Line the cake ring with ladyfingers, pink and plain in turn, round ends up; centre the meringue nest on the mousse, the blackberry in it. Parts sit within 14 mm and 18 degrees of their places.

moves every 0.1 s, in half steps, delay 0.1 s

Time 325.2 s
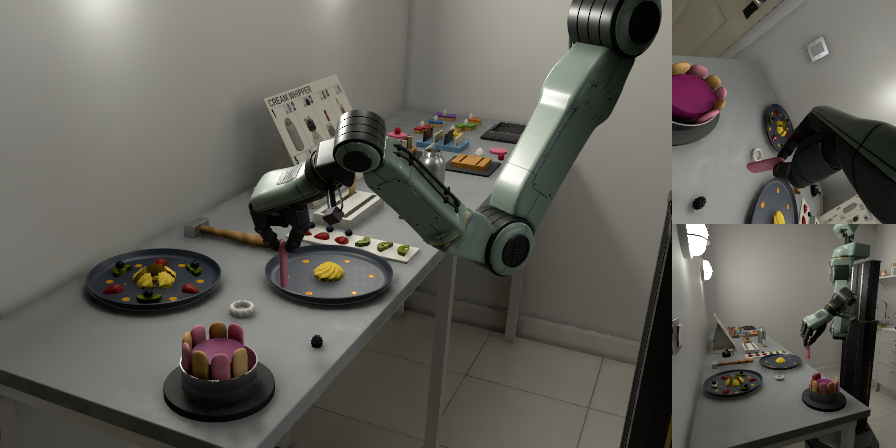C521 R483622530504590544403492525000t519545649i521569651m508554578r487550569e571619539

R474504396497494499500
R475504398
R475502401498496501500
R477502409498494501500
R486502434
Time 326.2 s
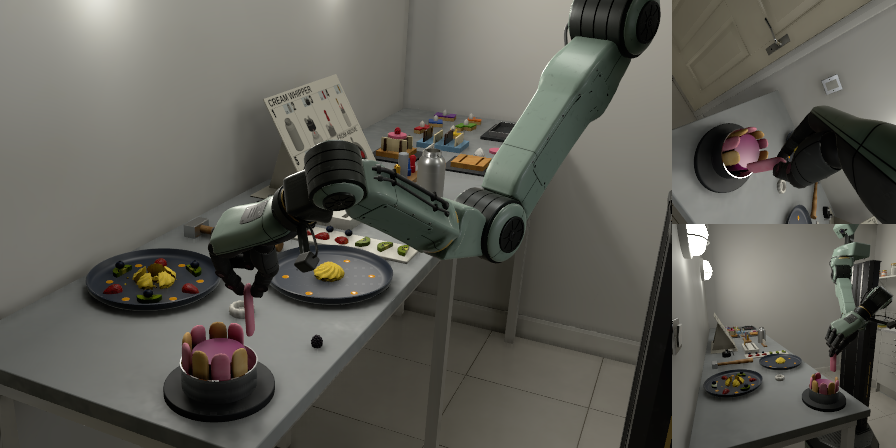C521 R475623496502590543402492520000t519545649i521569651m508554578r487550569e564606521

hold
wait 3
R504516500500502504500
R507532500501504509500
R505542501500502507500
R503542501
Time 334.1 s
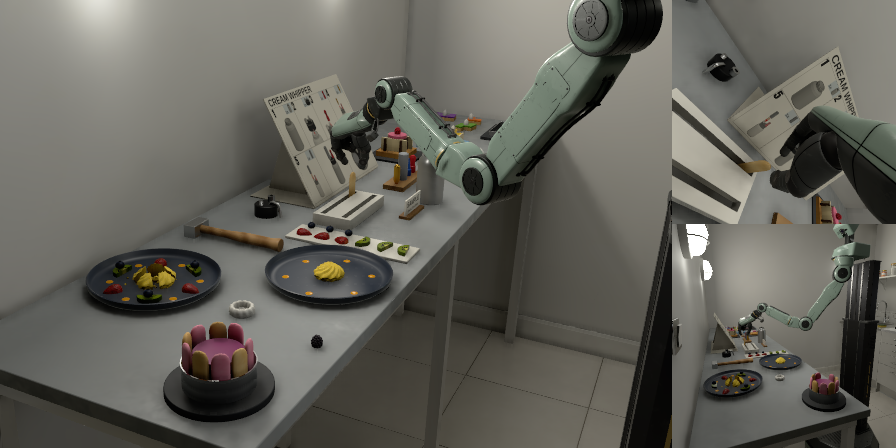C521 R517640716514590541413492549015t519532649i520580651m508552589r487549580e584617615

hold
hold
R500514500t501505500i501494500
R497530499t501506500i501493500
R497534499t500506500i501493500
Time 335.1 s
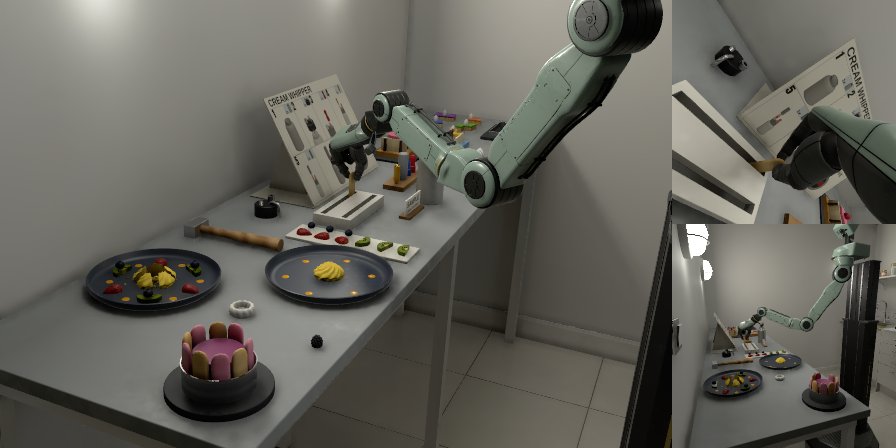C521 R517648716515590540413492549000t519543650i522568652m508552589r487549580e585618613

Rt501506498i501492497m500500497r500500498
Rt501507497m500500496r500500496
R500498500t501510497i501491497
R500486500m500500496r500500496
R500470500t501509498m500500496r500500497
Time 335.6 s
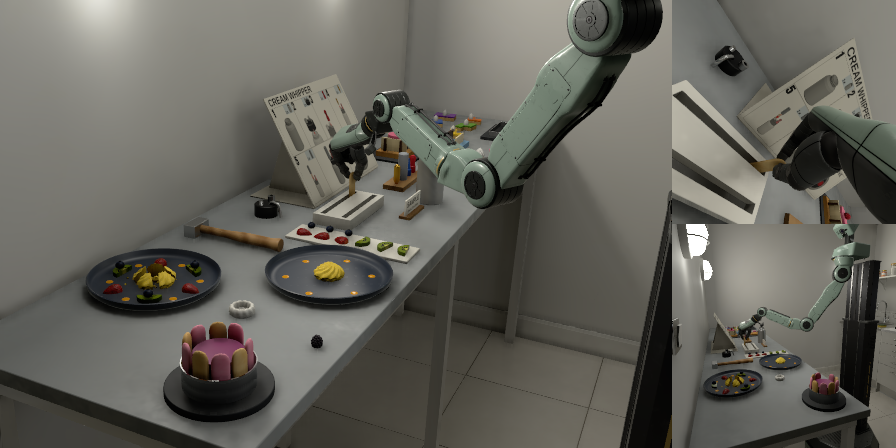C521 R517646716515590540413492549000t519543649i522567651m508553584r487549575e585618613

R500444500m500500496r500500497
R499424498m500500496r500500497
R498416489500498500500
R494420475499496498500m500501497r500501497
R489440448499494498500
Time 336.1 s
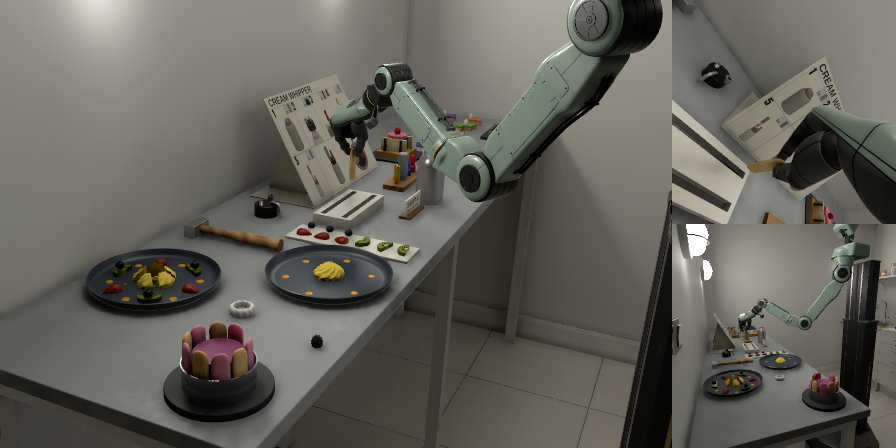C521 R516627713514590541413492548000t519543649i522567651m508553579r487549571e582615617

R485464418500490500500
R482482401500488500500
R481492395499486498500
R479498393499486498500
R481500395497486499500
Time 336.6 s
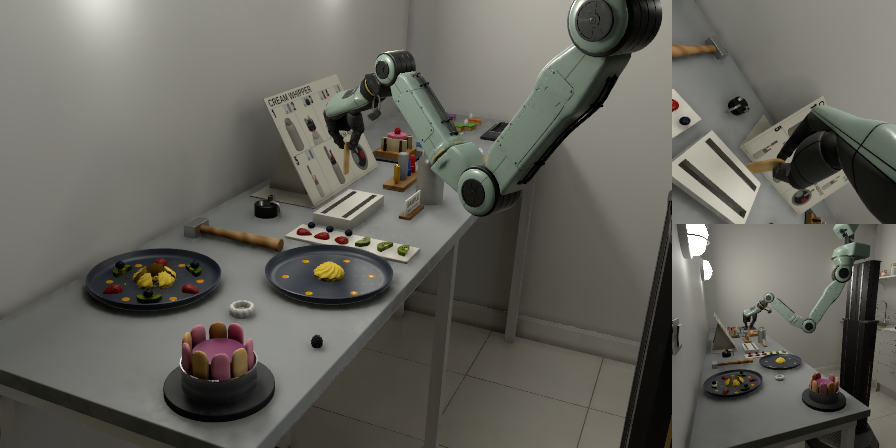C521 R511621687509590543408492538000t519543649i522567651m508554578r487550569e583621605

R481500395497486499500
R481500395497488499500
R479500393499488498500
R481500395500486500500
R481500395498486501500
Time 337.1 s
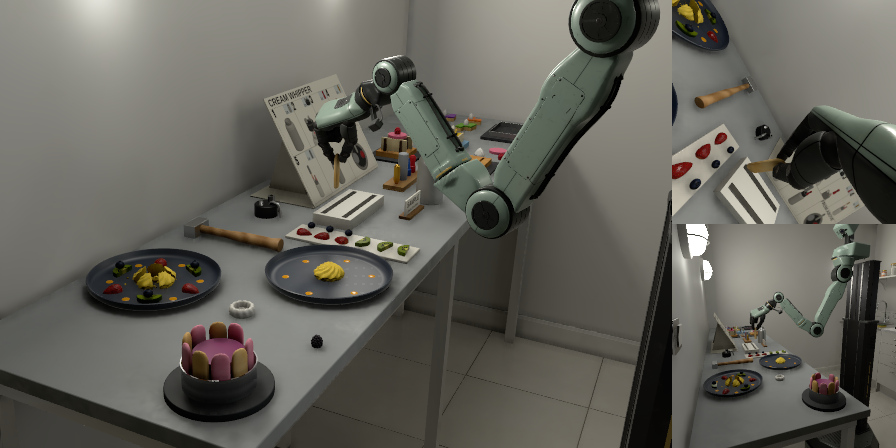C521 R505621656503590544403492524000t519543649i522567651m508554578r487550569e585626591

R481500395497486499500
R481500395499486498500
R479502393499486498500
R481502395497486499500
R481500395498486501500
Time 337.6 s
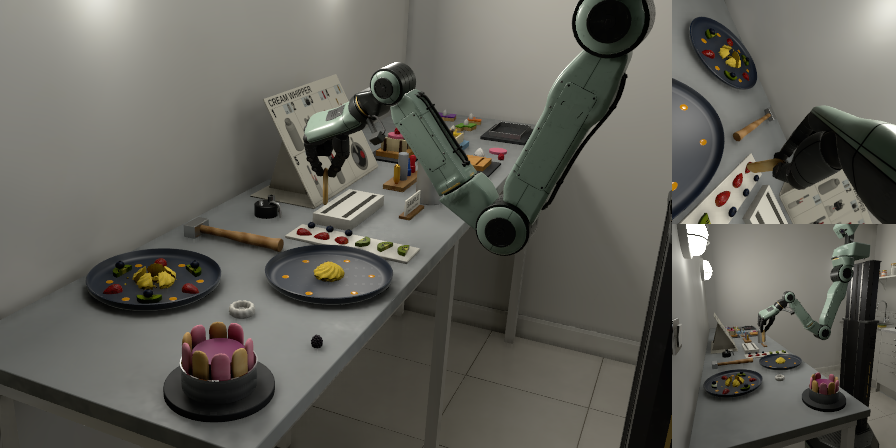C521 R499621629499590543401492513000t519543649i522567651m508554578r487550569e587629580

R480500398500486500500
R480502398499486498500
R481500395497486499500
R481500395498488501500
R482502397498486501500
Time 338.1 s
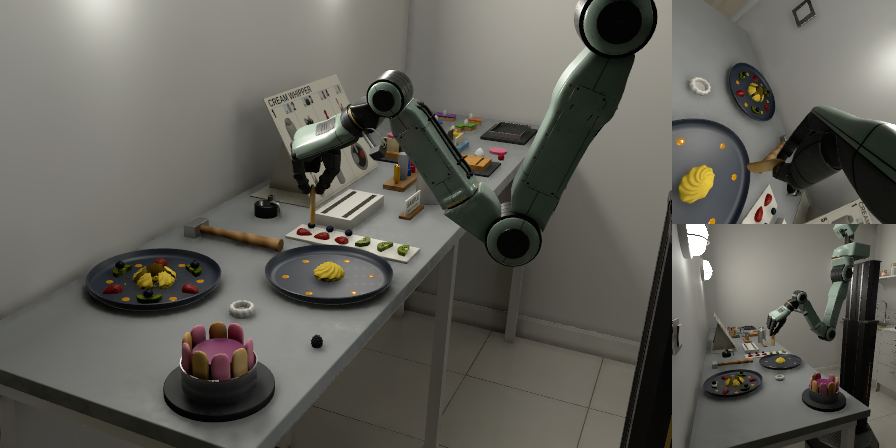C521 R493621600493590543400492501000t519543649i522567651m508554578r487550569e588630572

R482502397497486499500
R480502398499486498500
R480500398500486500500
R479500396498486501500
R480502398498486501500
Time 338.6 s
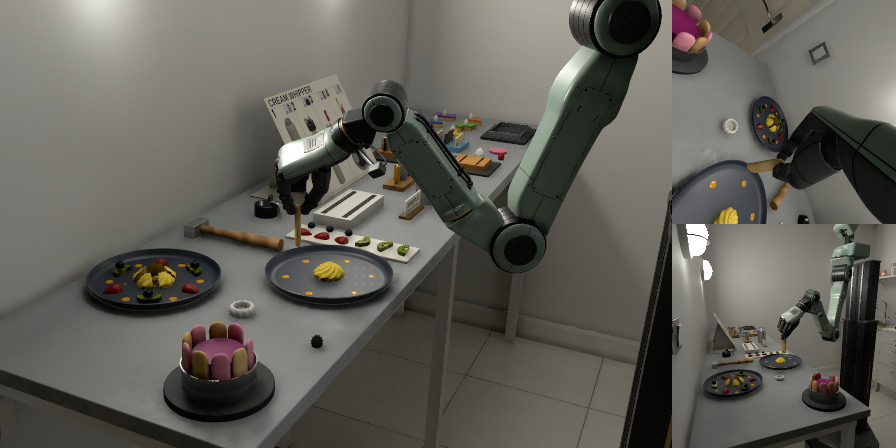C521 R487621572488590542401492487000t519543649i522567651m508554578r487550569e585629564

R482502397498486501500
R482502397498486501500
R482502397497486499500
R482504397499486498500
R480502398500486500500
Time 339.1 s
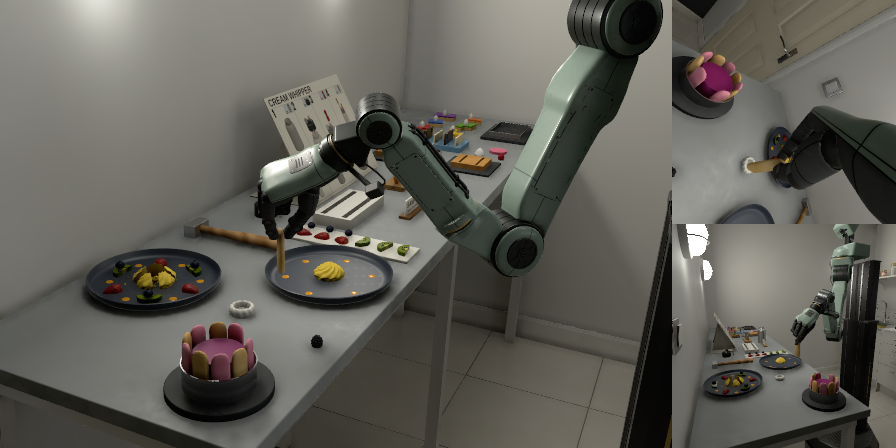C521 R481622543483590540403493475000t519543649i522567651m508554578r487550569e580627554

R480502398498486501500t502509497r499501500
R483502398498486501500
R481502399498486501500
R481504404498488501500
R484504412498488501500
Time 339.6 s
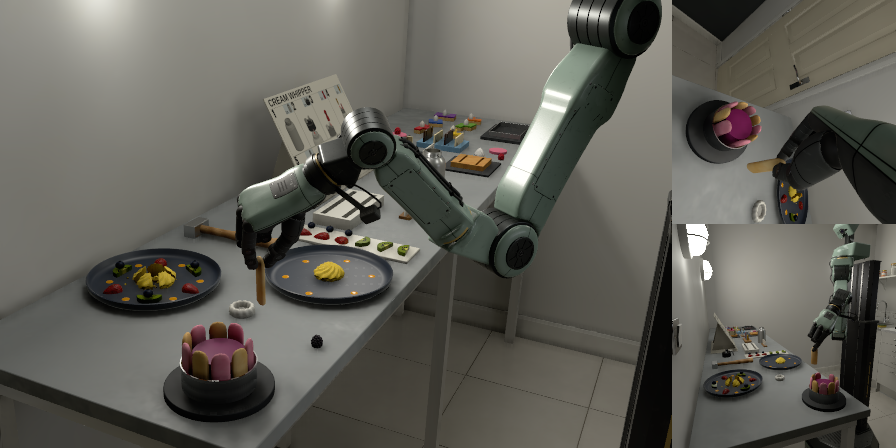C521 R476623514478590538407493463000t520543649i522567651m508554578r486551569e575622543

R488502435498490501500
R492500460498494501500
R495498484
R499500498
hold
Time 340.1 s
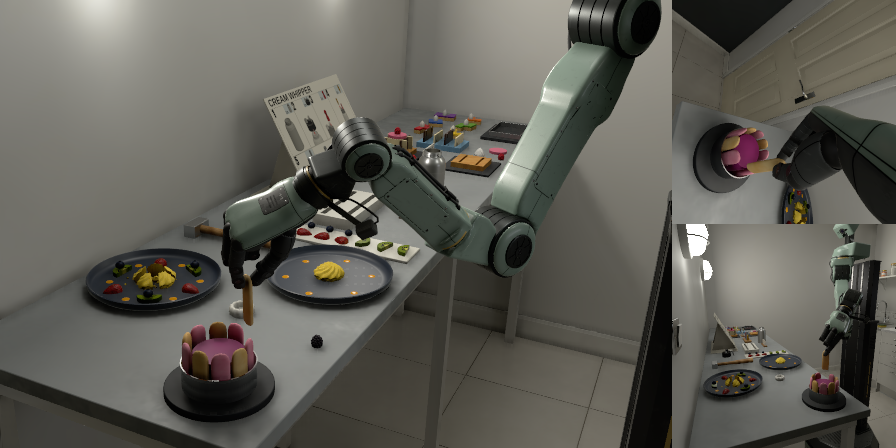C521 R474623504476590536409492459000t520543649i522567651m508554578r486551569e573620539

hold
hold
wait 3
R503514501
R504530500497500499500
R503542501
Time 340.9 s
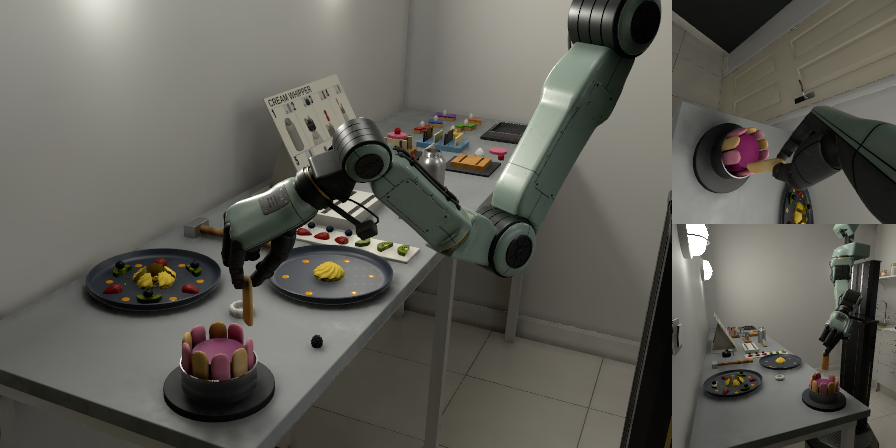C521 R474625504476590536409492459000t520543649i522567651m508554578r486551569e574621540

R500544500
R497536499
R496526498
R496522498
R499528498
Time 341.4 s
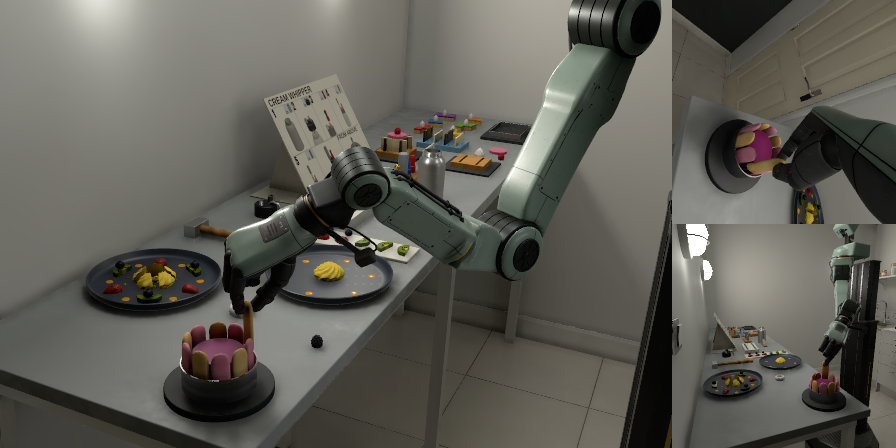C521 R473636504476591535409492459000t520543649i522567651m508554578r486551569e577623542

R501534502
R504538502
R503536501
R500528500
R500516500
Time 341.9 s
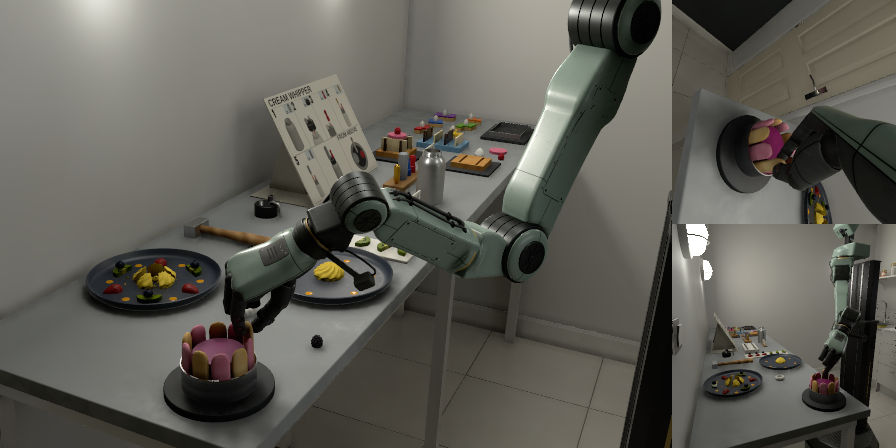C521 R474645504476591535409492459000t520543649i522567651m508554578r486551569e580625544

hold
hold
R501502502t501506499i501493498
Rt500502499i500498499
R500502500t500499500i500501500
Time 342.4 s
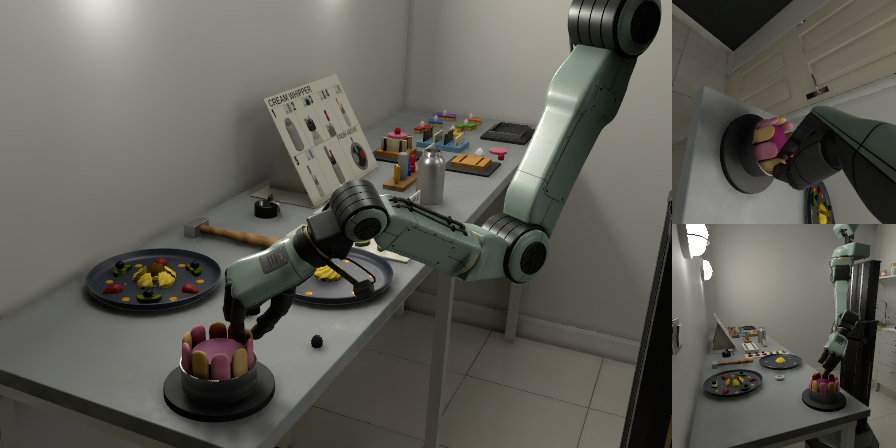C521 R474646504476591535409492459000t519543649i522567651m508554578r486551569e581625544

hold
Ri500501500
Rt500499500i500501500
Rt500497500i499503500
Rt500493499i499508499m500500502r500499503
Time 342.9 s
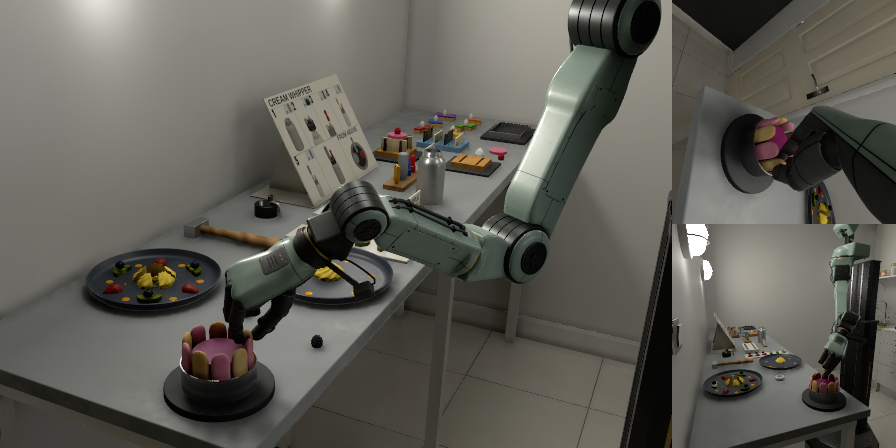C521 R474646504476591535409492459001t519541649i522569651m508554578r486551569e581625544

Rt500491499i499510499m500501504r500499506
Rt500492500i499509500m500499508r500499507
Rt500496500i499505500m500500505r501499506
Rr501499504
Rm500500503
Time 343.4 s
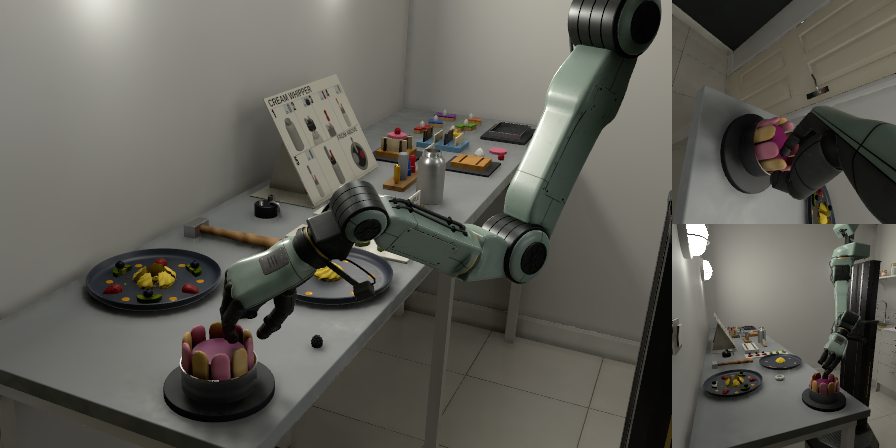C521 R474646504476591535409492459016t519532648i520580650m508553585r486549578e581625544

Rm500500503r500500502
hold
Rt500499501i500501500m500500502
R500490500t500496501i499504500
R500476500t500492500i499508500m500499501
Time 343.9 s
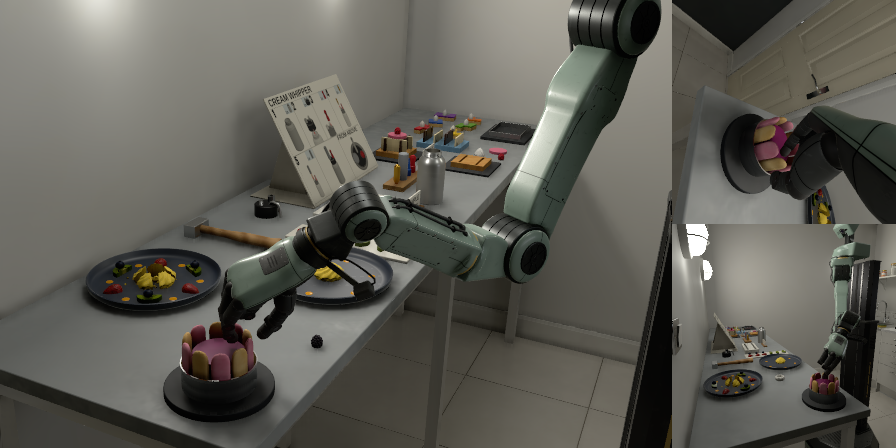C521 R474646504476591535409492459017t519531649i520581650m508553589r487549580e581625544

R499458510500498500500t500490500i499510500
R496444524500494500500t501489500i500511500
R491448550502488499500t500490500i500510500
R487468578502484496500
R484486596502480496500
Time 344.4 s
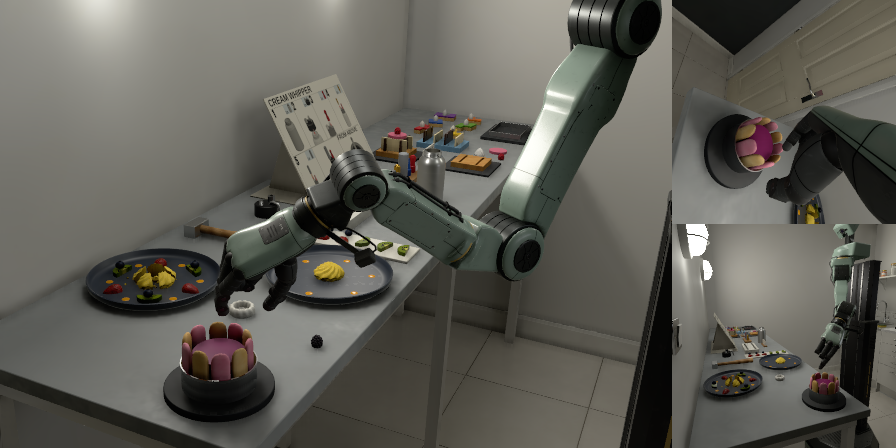C521 R472634514474591533413493451040t519516649i519597650m508552589r487549580e578625548

R483496604502478496500
R485502603502478496500
R484502601502478496500
R482506602504478495500
R482512602505478497500
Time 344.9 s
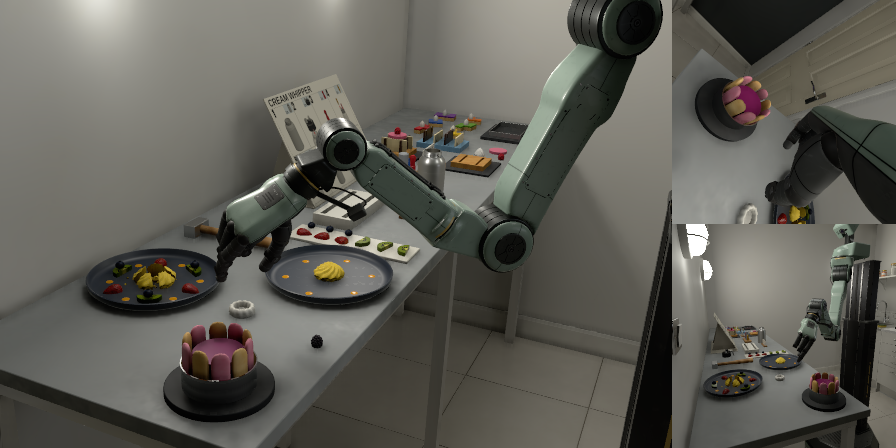C521 R468633540470591530424496435041t519515649i519598650m508552589r487549580e576626561

R485528591503482498500
R487550576503486498500
R492568552503488498500
R496576528
R500564512500498500500
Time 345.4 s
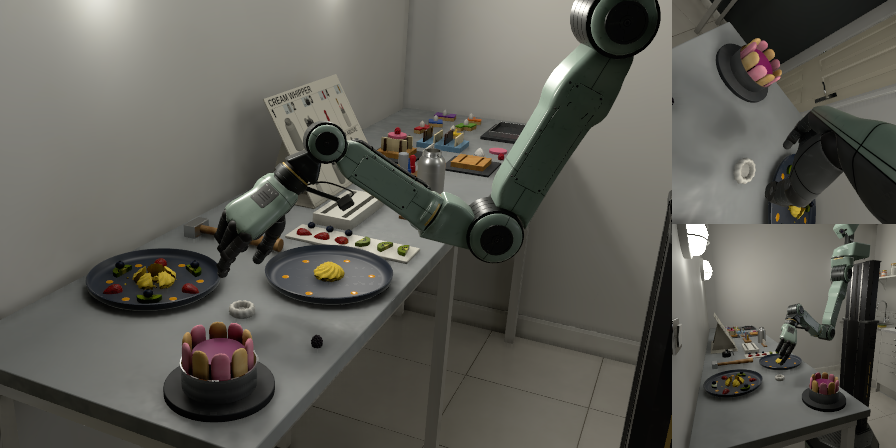C521 R465646560468591528435500424041t519515649i519598650m508552589r487549580e578627569

R500544504
R500522500
R502508499
hold
hold
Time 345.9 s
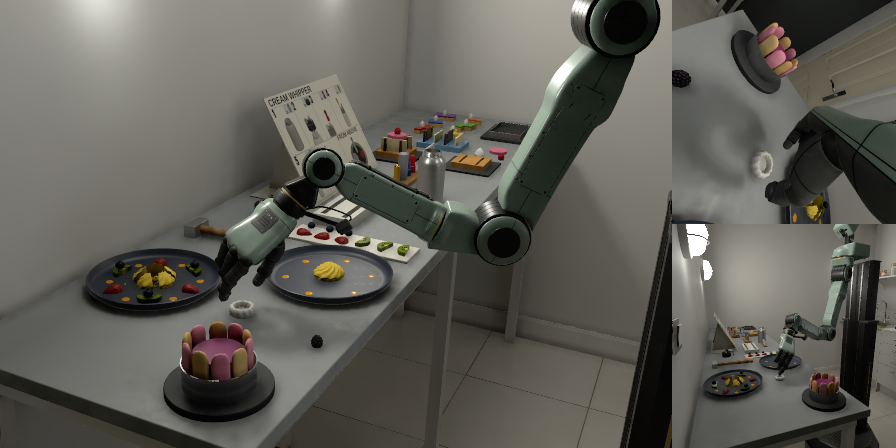C521 R465655561468591527435500424041t519515649i519598650m508552589r487549580e581628569

hold
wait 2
R496518498
R493538497
R496542498
R497536499
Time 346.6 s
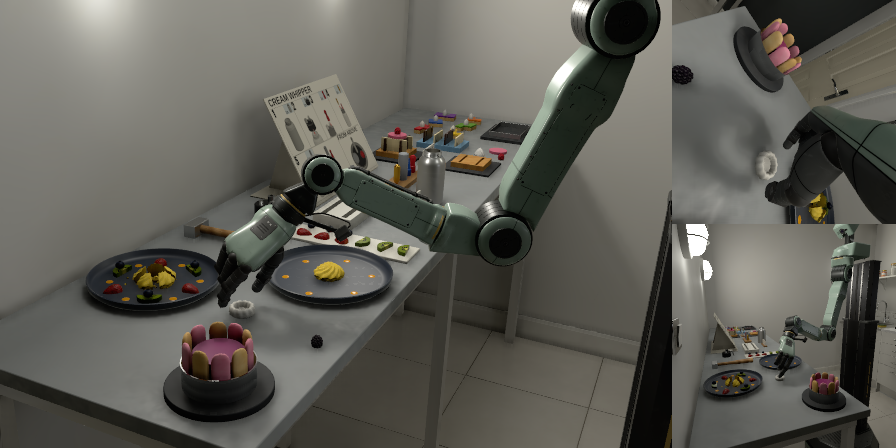C521 R464661560468591527435500424041t519515649i519598650m508552589r487549580e582628569

R500524500
R502514499
hold
hold
Rt501500500
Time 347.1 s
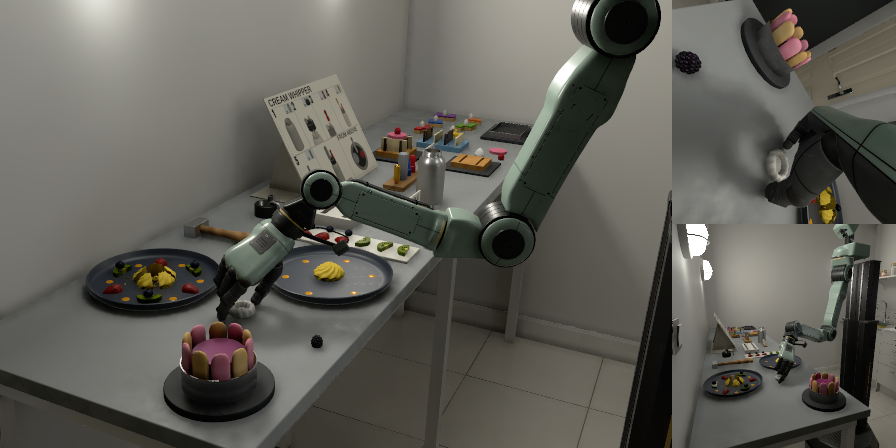C521 R464664560467590527435500424042t518514649i519598650m508552589r487549580e582628569

hold
Rt502500500
hold
Rt502502500i501498500
R501502502t501505500i500495500
R501500502
Rt500505500i500495500
R500500500t500504500i500494500
Rt500504500i500494500
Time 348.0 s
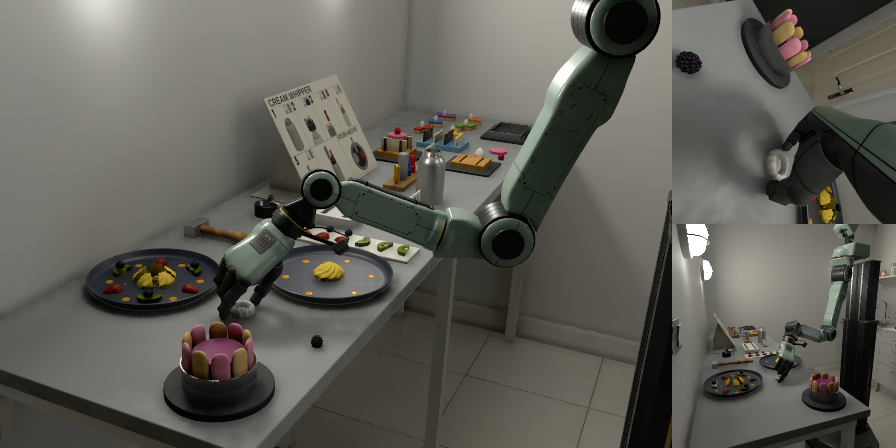C521 R464664560468591527435500424035t519519649i519593650m508552589r487549580e582628569

Rt501504500i501494500
Rt501504500i501494500
Rt501504500i501494500
Rt500504500i500494500
Rt500502499i500496499r500500499
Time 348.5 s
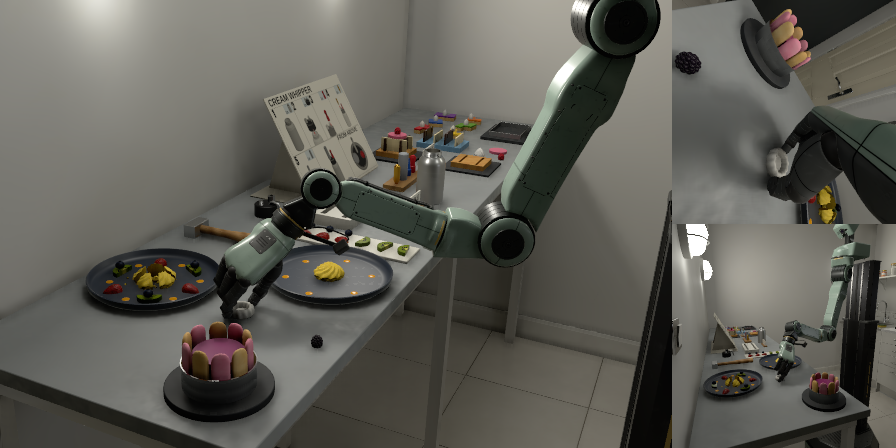C521 R464664560468591527435500424026t520523649i520586651m508552589r487549580e582628569

Rt500506499i501493498m500500497r500500496
Rm500500496
Rt501508499i501493499r500500496
Rm500500496r500500497
Rm500500496r500500497
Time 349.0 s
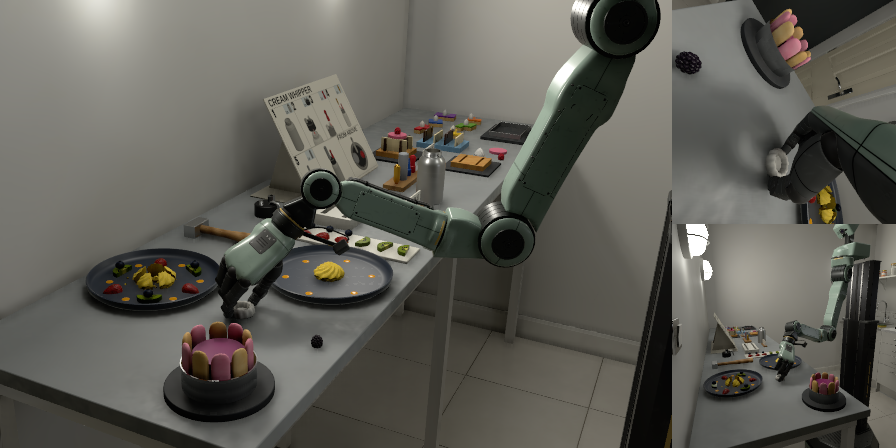C521 R464664560468591527435500424025t520524648i520584650m508552584r487549574e582628569

Rm500500496r500500497
R500498500t500507499m500500496r500501497
R500488500
R500472500m500501497r500501498
R500450500
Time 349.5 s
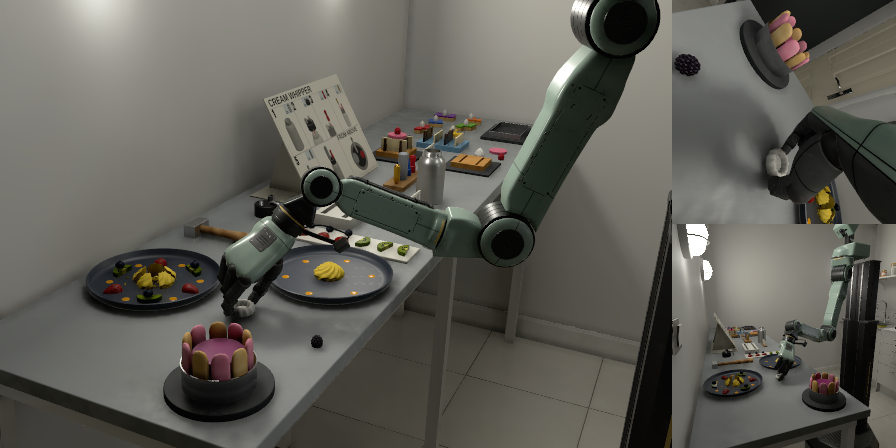C521 R464661560468591527435500424025t519524648i520584650m508553579r487550571e582628569

R500430500
R499420498
R498420497
R498428478
R500438453
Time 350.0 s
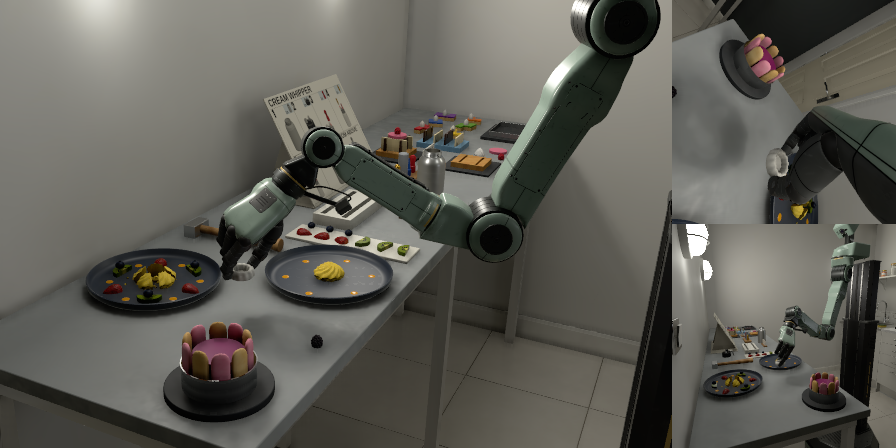C521 R464639557468591527435500424026t519524648i520584650m508553578r487550570e575626568

R500458427502502499500
R499476409500504500500
R499490402500504500500
R499498402
R498502401500502500500
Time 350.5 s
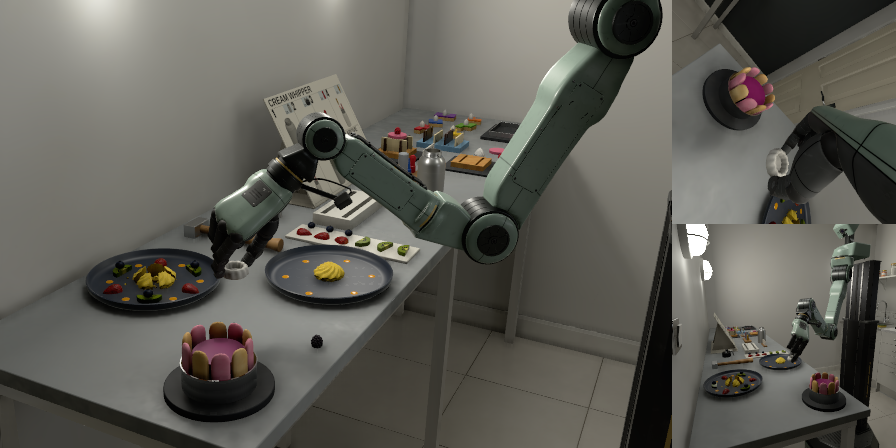C521 R463635532469591529433501426026t519524648i520584650m508553578r487550570e571623558

R500504400
R500506400498502501500
R500508404498504501500
R500508408
R501506417
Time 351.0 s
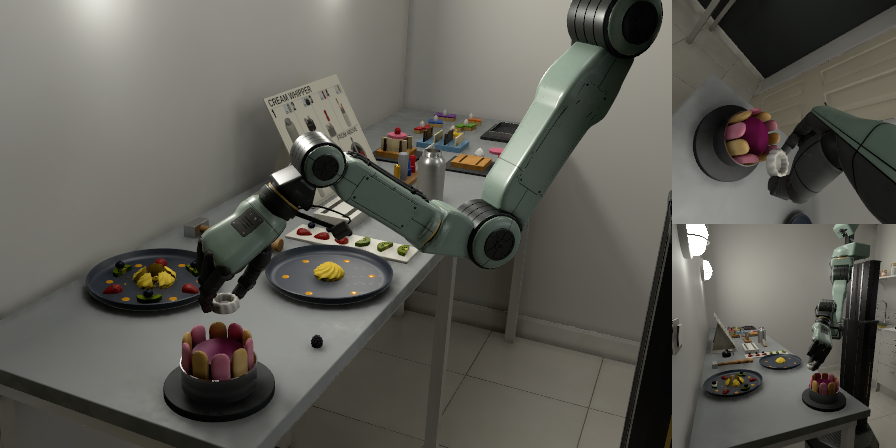C521 R463636505470591530431501428026t519524648i520584650m508553578r487550570e569620547

R501506441500502500500
R499504463
R500502484498500501500
hold
hold
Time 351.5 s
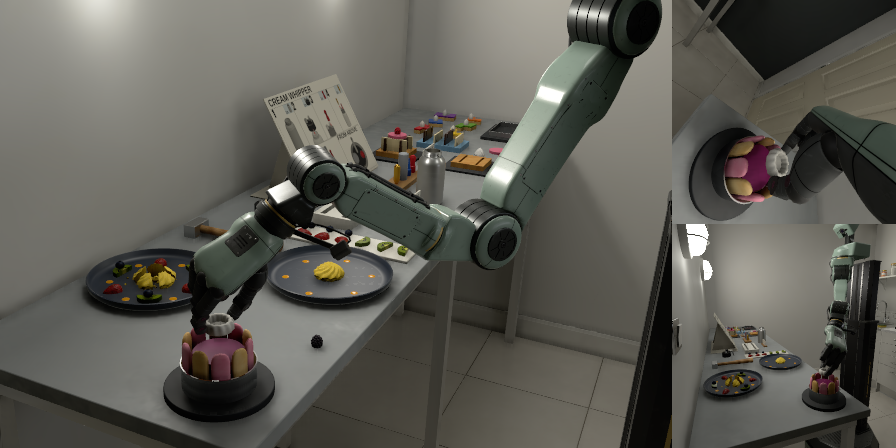C521 R463637498470591530430500428026t519524648i520584650m508553578r487550570e568618542

hold
R500500500
hold
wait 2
R499504503
R499512505t502507499r500501499
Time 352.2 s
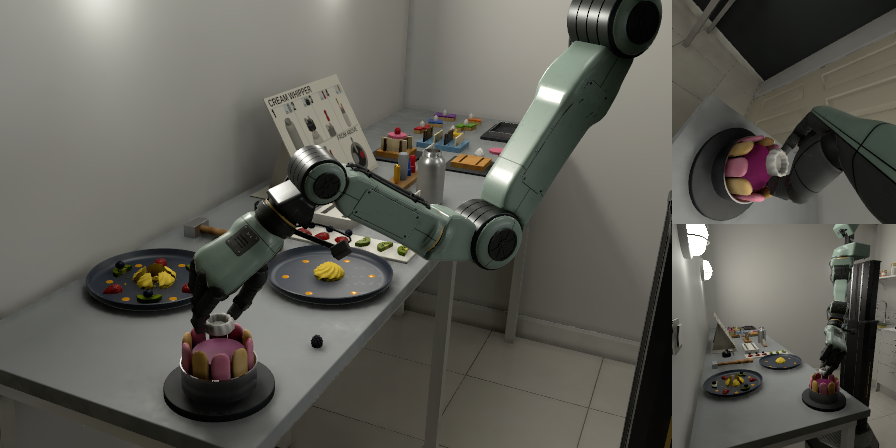C521 R463638498470591529430500428026t519524648i520584650m508553578r487550570e568618542

R500520504
R501526502
R500526500
R500524500
R500520500
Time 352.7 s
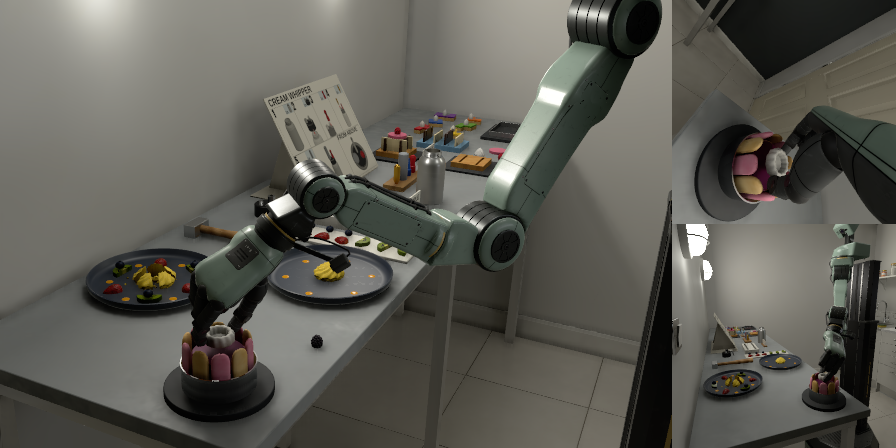C521 R463644499470591530430500428025t520524648i520584650m508553578r487551569e570620543

R500514500
R502508499
Rt500506499
R500500500
hold
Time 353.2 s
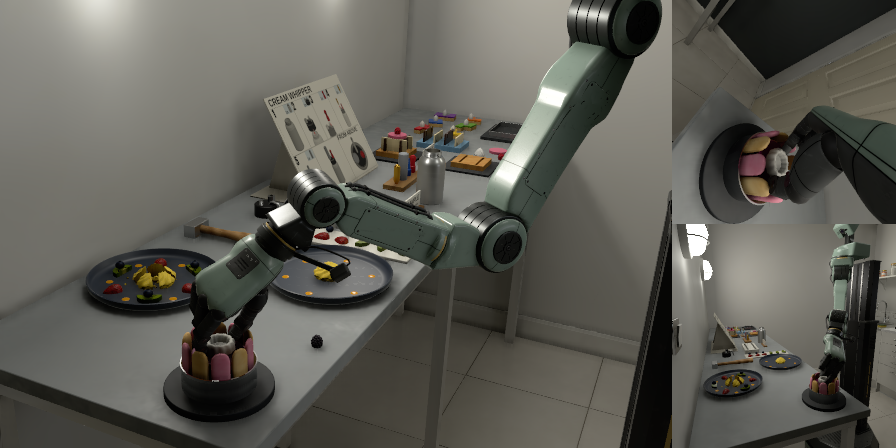C521 R463646499470591530430500428026t520524648i520584650m508553578r487551569e570620544

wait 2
R500500500t500505499i501495499
R500502500t500502500i500498500
Rt500499500i500501500
hold
Rt500499500i500501500
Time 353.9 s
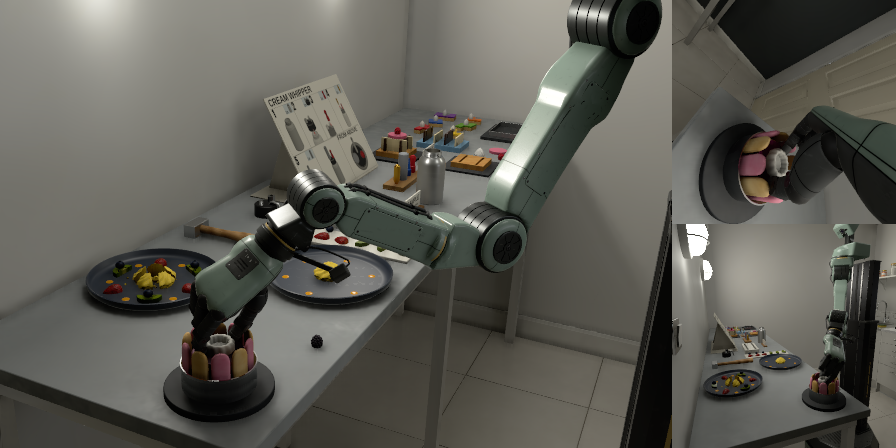C521 R463647499470591530430500428027t520523648i520585650m508553578r487551569e570620544

Rt500499500i500501500
Rt500497500i500503500
Rt500498500i500502500
Rt500499500i500503500m500499502r500499502
Rt500501500m500499506r500498505
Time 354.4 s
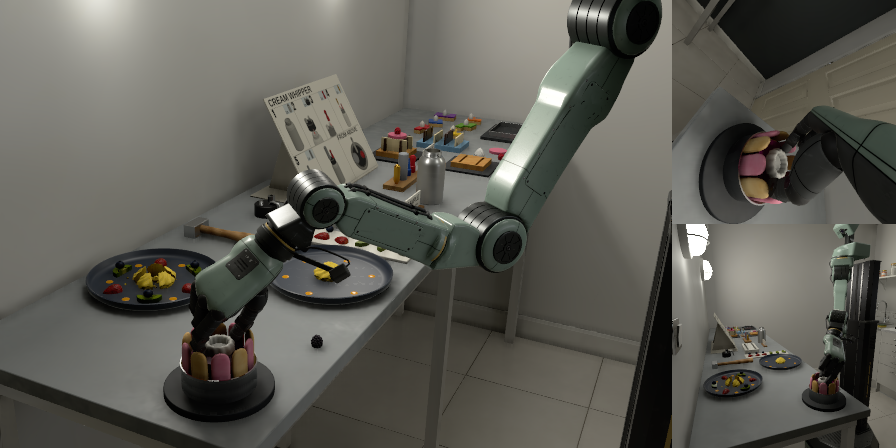C521 R463647499470591530430500428031t520520648i520588650m508553578r487551569e570620544

Rt500502500m500500507r500498507
Ri500499500m499500510r500498509
R500490500t499504500i500495500r500499506
R500476500t499505500
R509454506500498500500
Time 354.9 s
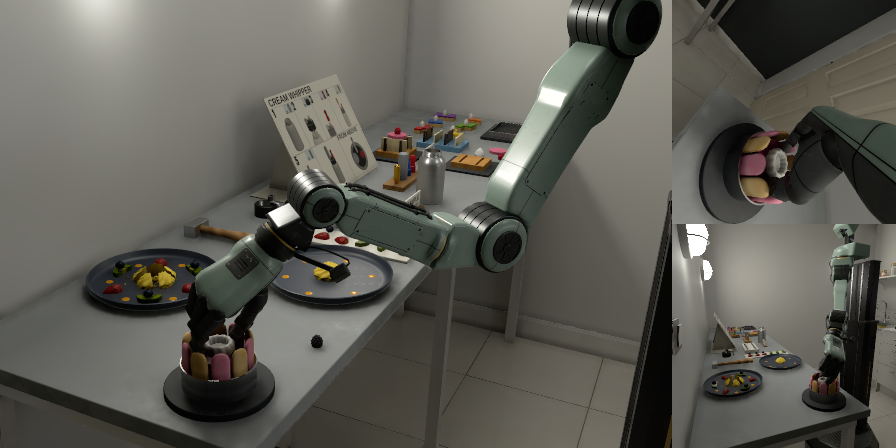C521 R463645499470591529430500428027t520523648i520587650m508552589r487548580e570620543

R519438516500496500500t500501500i500497499
R539446537500492500500t500499500i500499500
R561468559500486500500
R575488574500484500500t500503500i500496500m500500499r500500499
R580498578499482498500t501506499i501493498m500500496r500500496
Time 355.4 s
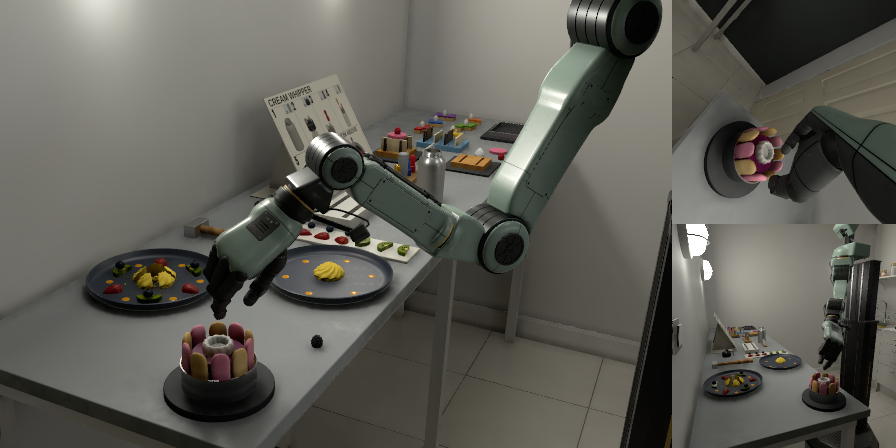C521 R473633508466590526437499423024t519525648i520585650m508552590r487548580e577625551

R582506577499482498500t500502500i499501500m500500499r500500499
R581512575500484500500m500500502r500500501
R572528569500486500500
R562548560501486497500i500501500
R546568545501490497500r500500501
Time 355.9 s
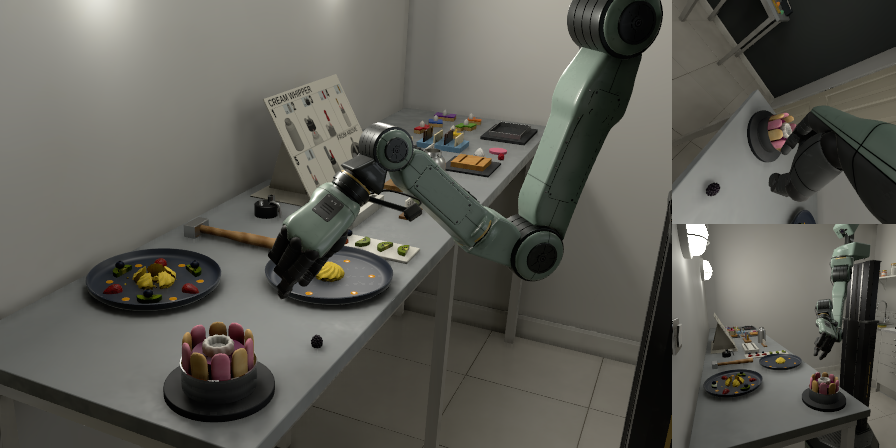C521 R494637527461590519450497414021t519528648i520585650m508552590r487548579e598633563

R527580526499494498500
R512570512
R504548502502500499500
R502526499
R500510500
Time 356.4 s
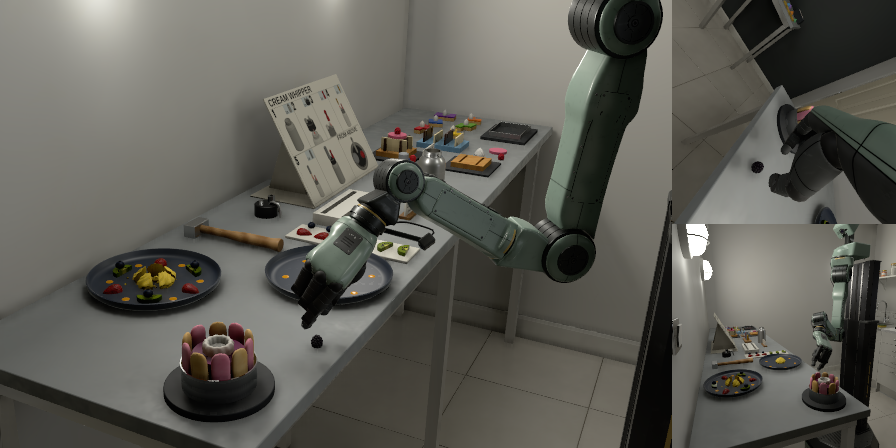C521 R499654532462591518453498412021t519528648i520585650m508552590r487548580e609634566

hold
hold
hold
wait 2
R501520502
R503538505
